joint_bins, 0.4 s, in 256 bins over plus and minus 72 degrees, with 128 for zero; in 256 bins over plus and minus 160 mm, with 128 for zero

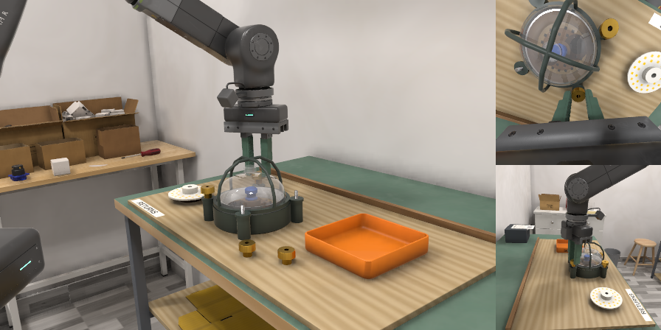R joints -31 44 78 0 58 144, 559 222 81, 0 0 -100, -92 39 0, 23. Torso joints 413. Camera 615 -608 298, -9 97 -24, 100 8 -5

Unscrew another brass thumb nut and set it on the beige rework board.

128 128 128 128 128 37 1 128
